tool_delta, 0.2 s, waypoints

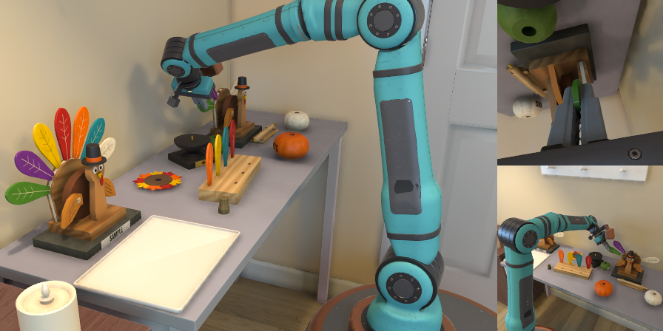R -129 413 1508, 21 74 64, -94 -2 34, 4. Base. Camera 556, 1 37 93, 100 -2 0

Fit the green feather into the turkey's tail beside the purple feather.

R499500503501500498496 B500500500
